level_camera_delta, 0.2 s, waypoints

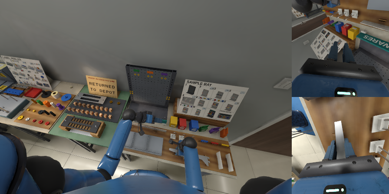R 235 899 199, -9 100 2, 20 0 98, 28. L 85 674 338, 80 58 15, -58 67 46, 20. Base. Camera 925, 0 78 62, 100 0 0

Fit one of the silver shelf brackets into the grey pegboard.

R500467509500499499473 L500500500500500500500 B500501500
